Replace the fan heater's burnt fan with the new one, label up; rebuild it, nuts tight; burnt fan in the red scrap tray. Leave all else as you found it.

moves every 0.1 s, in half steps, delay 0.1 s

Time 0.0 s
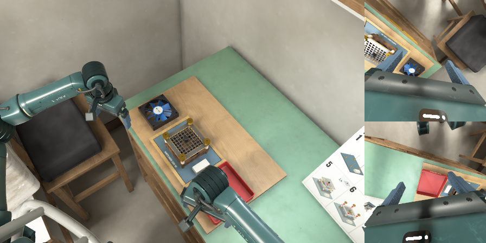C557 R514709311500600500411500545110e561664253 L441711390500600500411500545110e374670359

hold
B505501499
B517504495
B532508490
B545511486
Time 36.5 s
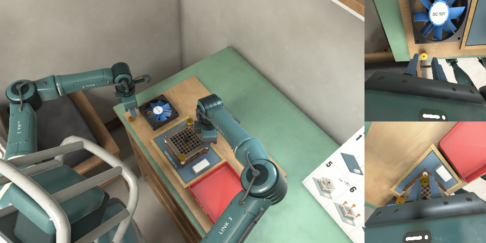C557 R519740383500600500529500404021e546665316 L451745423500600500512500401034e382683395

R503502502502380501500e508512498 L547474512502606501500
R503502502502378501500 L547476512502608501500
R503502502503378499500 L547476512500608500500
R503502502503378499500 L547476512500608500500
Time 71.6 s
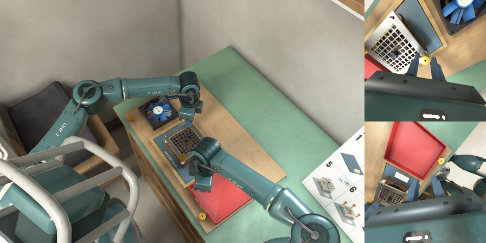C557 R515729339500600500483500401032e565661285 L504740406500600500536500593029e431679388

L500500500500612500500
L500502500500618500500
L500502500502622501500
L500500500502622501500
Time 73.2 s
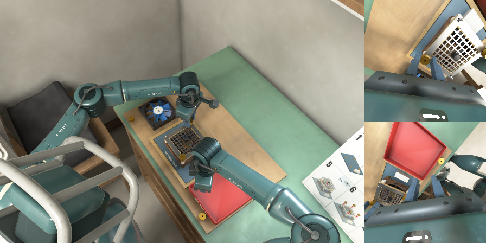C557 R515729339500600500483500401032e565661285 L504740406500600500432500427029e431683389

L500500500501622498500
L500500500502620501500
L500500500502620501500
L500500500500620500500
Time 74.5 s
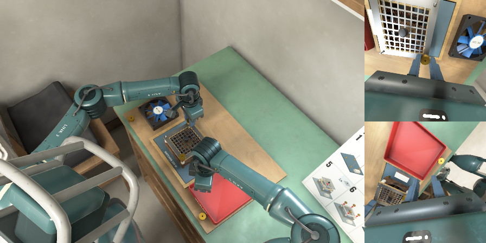C557 R514729339500600500483500401032e565661285 L504740406500600500449500586023e431684389

hold
hold
R502502501
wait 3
L502500501500466500500
L502500501500430500500e501490498
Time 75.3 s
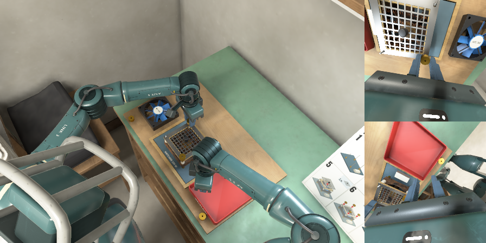C557 R515729339500600500483500401032e565661285 L504740406500600500447500585023e431684389

L502500501500402500500
L502500501500386500500
L502500501498380499500
L500500500501378498500
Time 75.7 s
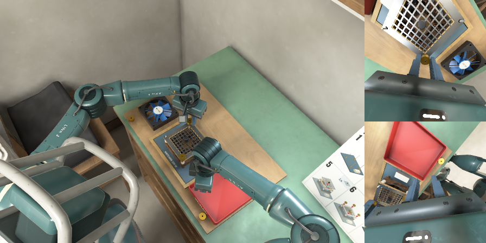C557 R515729339500600500483500401032e565661285 L504740405500600500404500527023e431683389

L500500500501376498500
L500502500498378499500
L500502500498378499500
L500502500500378500500
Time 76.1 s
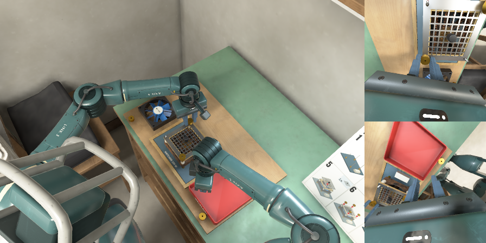C557 R515729339500600500483500401032e565661285 L504740406500600500419500441023e431682389

L500502500500378500500
L500502500500380500500
L500502500498380499500
L500502500498378499500
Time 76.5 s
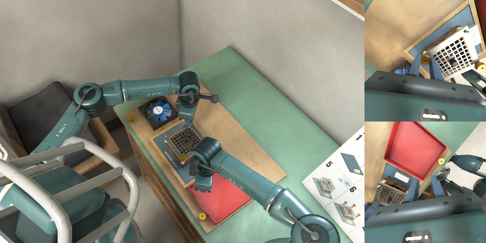C557 R515729339500600500483500401032e565661285 L504740406500600500506500400023e431682389

L500502500498378499500
L500502500499378502500
L500502500497378501500
L500502500498378499500
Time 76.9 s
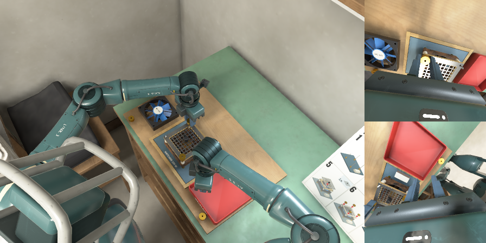C557 R515729339500600500483500401032e565661285 L504740406500600500575500434023e431681389

L500502500500378500500
L500502500500378500500
L500502500498380499500
L500502500498380499500e503488499
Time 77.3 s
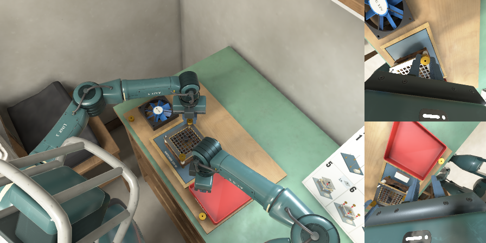C557 R515729339500600500483500401032e565661285 L504740406500600500598500518023e431680389

L501502498498378499500
L501502498500380500500
L500502500500394500500
L500502500498416499510
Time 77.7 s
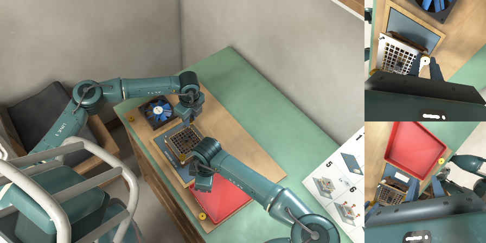C557 R515729339500600500483500401032e565661285 L504740406500600500549500587023e432678388

L500502500498452499506
L500500500500482500500
hold
L502498501500506500500
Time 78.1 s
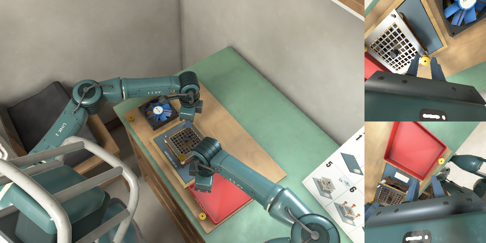C557 R515729339500600500483500401032e565661285 L504740405500600500520500598029e432678388

L502500501500534500500
L500500500500566500500
L500500500500596500500
L500500500500612500500
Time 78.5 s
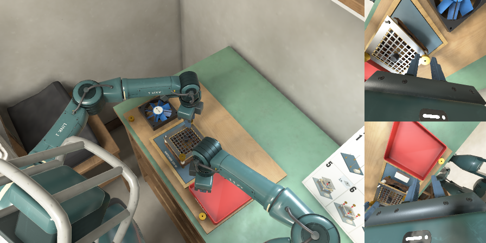C557 R515729339500600500483500401032e565661285 L504740406500600500560500580029e432679388

L500500500502620501500
L500500500503622499500
L500500500501622498500
L500500500500620500500
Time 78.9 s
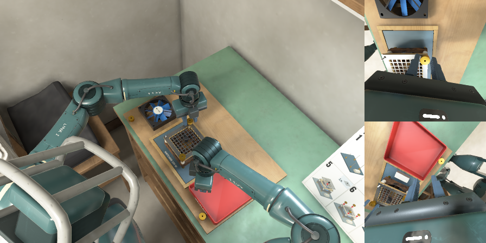C557 R515729339500600500483500401032e565661285 L504740406500600500600500503029e431680389

L500500500502620501500
L501500498502622501500
L500500500500622500500
L500500500500622500500
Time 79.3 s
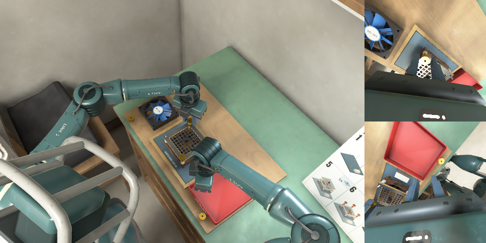C557 R515729339500600500483500401032e565661285 L504740405500600500573500432029e431681389

L500500500500622500500
L500500500500622500500
L500502500501620498500
L500502500503622499500
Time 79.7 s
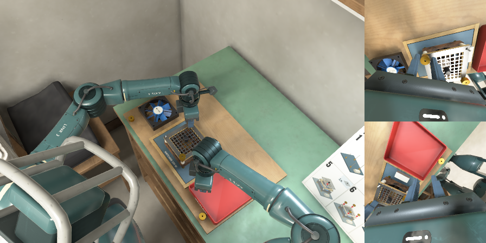C557 R515729339500600500483500401032e565661285 L504740406500600500481500402029e431682389

L500500500502622501500
L500498500500620500500
L500500500500622500500
L500500500502622501500
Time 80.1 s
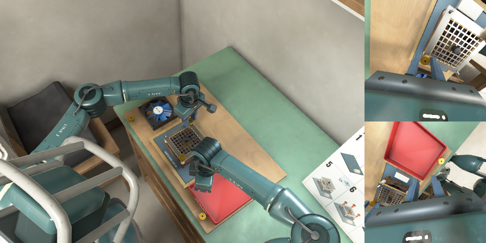C557 R515729339500600500483500401032e565661285 L504740406500600500417500444029e431683389

L500500500502622501500
L500500500500620500500
L500500500500620500500
L500500500500618500500
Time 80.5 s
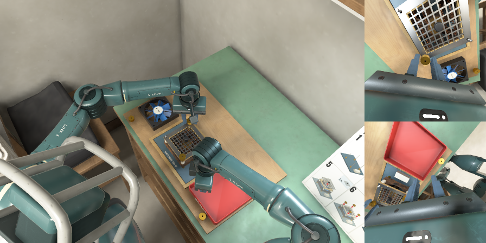C557 R515729339500600500483500401032e565661285 L504740406500600500408500540029e431684389

L500500500500606500500
L500500500502584501489
L500500500502548501500
L500500500500518500500
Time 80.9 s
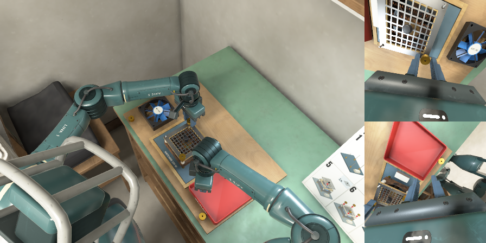C557 R515729339500600500483500401032e565661285 L504740406500600500446500584023e431684389

hold
L500500500500500500495
hold
hold
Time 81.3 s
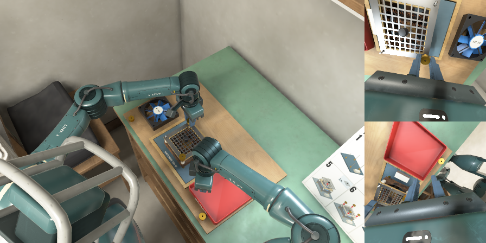C557 R515729339500600500483500401032e565661285 L504740406500600500449500586022e431684389

L500500500500466500500
L500500500500430500500
L500500500500404500500e498490499
L500500500498388499500
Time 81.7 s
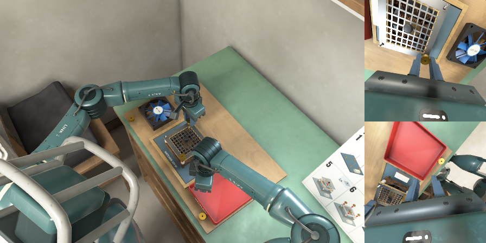C557 R515729339500600500483500401032e565661285 L504740406500600500423500564022e431683389

L500500500498380499500
L500500500498378499500
L500500500498378499500
L500502500498378499500
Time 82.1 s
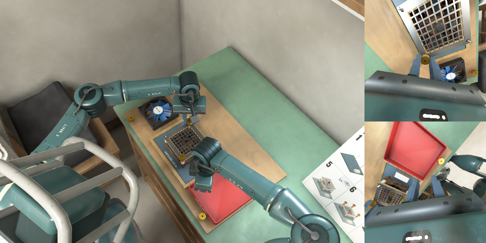C557 R515729339500600500483500401032e565661285 L504740406500600500402500482022e431683389

L500502500500378500500
L500502500500378500500
L500502500500380500500
L500502500498380499500
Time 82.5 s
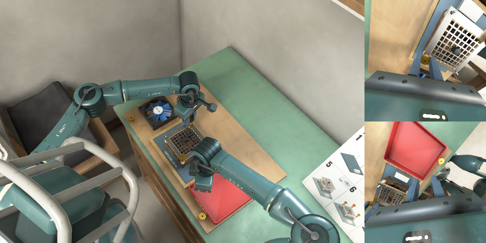C557 R515729339500600500483500401032e565661285 L504740406500600500453500412022e431682389

L500502500498378499500
L500502500500378500500
L500502500500378500500
L500502500498378499500
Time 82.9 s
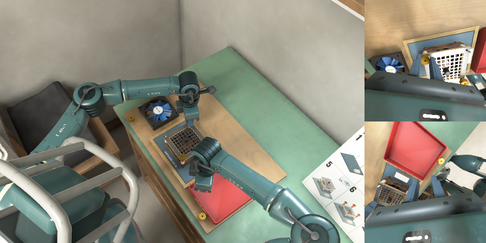C557 R515729339500600500483500401032e565661285 L504740406500600500550500413022e431682389

L500502500498380499500
L500502500497378501500
L500502500497378501500
L500502500498378499500
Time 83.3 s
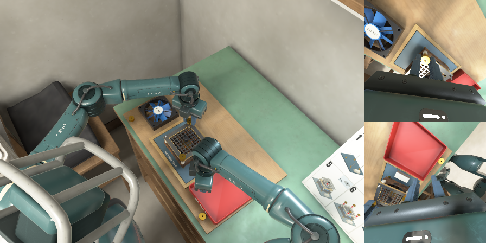C557 R515729339500600500483500401032e565661285 L504740406500600500597500474022e431681389

L500502500500380500500
L500502500500378500500e501488498
L500502500498378499500
L500502500498382499500
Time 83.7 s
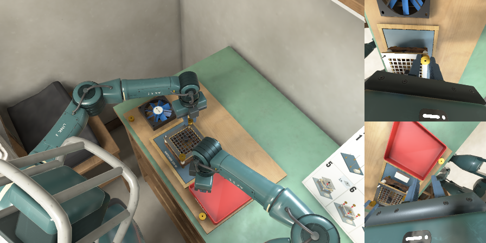C557 R515729339500600500483500401032e565661285 L504740406500600500581500559022e431679389

R499500502 L500502500498396499500
L500502500497416501510
L500502500499450502507
L500500500500482500500
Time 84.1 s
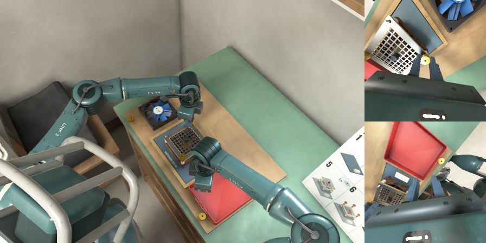C557 R515729340500600500483500401032e565661285 L504740406500600500524500597028e432678388

L500498500
L500498500500506500500
L500500500500534500500
L500500500500566500500
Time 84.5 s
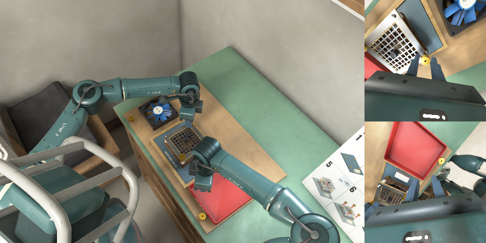C557 R515729340500600500483500401032e565661285 L504740405500600500525500597029e432678388

L500500500500594500500
L500500500500612500500
L500500500500620500500
L500500500503622499500
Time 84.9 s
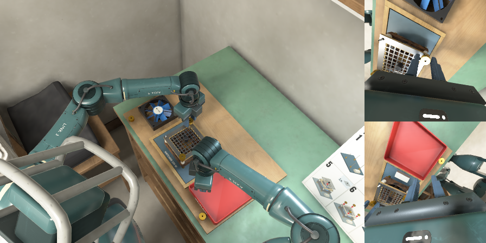C557 R515729340500600500483500401032e565661285 L504740405500600499588500547029e431680388

L500502500503622499500
L500502500500622500500
L502500501500620500500
L500498500500620500500
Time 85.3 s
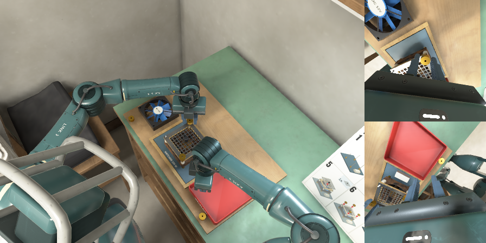C557 R515729340500600500483500401032e565661285 L504740406500600500596500470029e431681389

L500500500502622501500
L500500500503622499500
L500500500501622498500
L500500500500622500500
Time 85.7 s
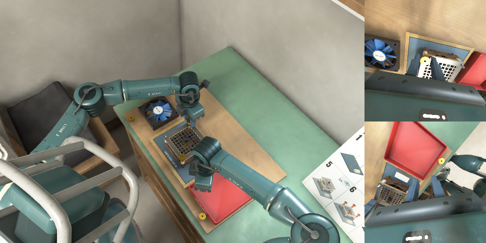C557 R515729340500600500483500401032e565661285 L504740405500600500536500407029e431682389

L500502500502620501500
L500500500502620501500
L500500500500622500500
L500500500500622500500
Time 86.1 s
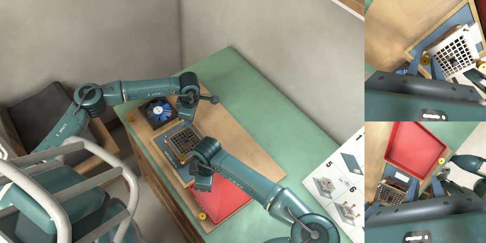C557 R515729340500600500483500401032e565661285 L504740406500600500440500420029e431683389

L500500500500622500500
L500500500502620501500
L500500500502620501500
L500500500500622500500
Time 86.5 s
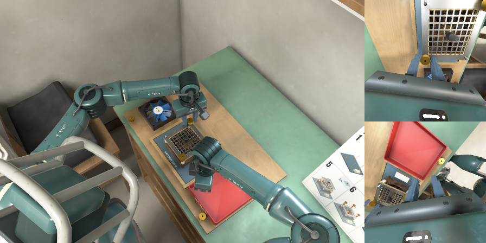C557 R515729340500600500483500401032e565661285 L504740406500600500401500485029e431684389

L500500500500622500500
L500500500500618500500
L500500500500604500500
L500500500500584500489
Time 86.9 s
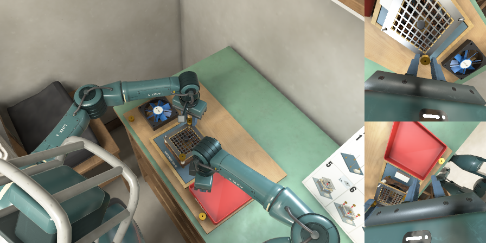C557 R515729340500600500483500401032e565661285 L504740406500600499431501573029e431684389

L500500500502550501500
hold
L500500500500502500500
hold
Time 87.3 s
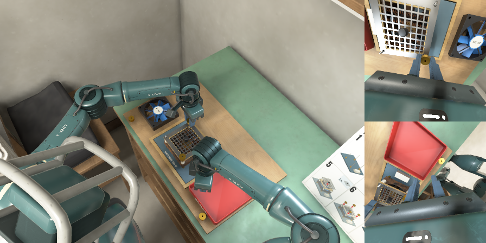C557 R515729340500600500483500401032e565661285 L504740406500600500449500586022e431684389

hold
L500500500500466500500
L500500500500430500500
L500500500500404500500e500494500
